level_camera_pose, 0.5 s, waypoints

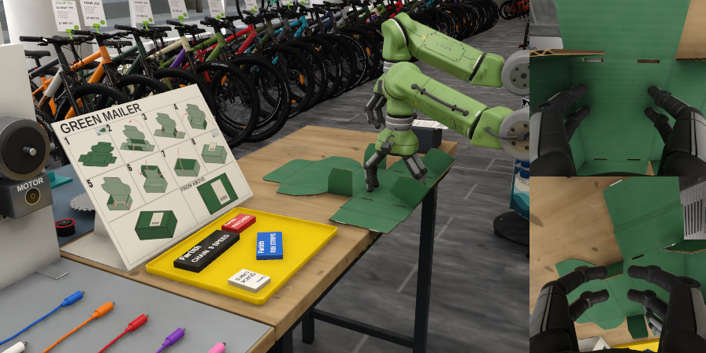R 310 392 1433, -8 100 -2, 63 4 -78, 25, tips 18 -20 131, 18 20 130, -18 20 131, -18 -20 131. L 287 483 1240, -3 100 2, -85 -4 53, 86, tips 18 50 147, 18 -51 146, -18 -51 146, -18 51 147. Base. Camera 1341, -1 34 94, 100 4 0
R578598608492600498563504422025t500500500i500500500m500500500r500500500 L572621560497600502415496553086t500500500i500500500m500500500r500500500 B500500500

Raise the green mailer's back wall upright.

R565600613473596511479505402017t500504499i500494499m500494499r500506498 L572624560500600501415500552071i500510501m500506501r500496501
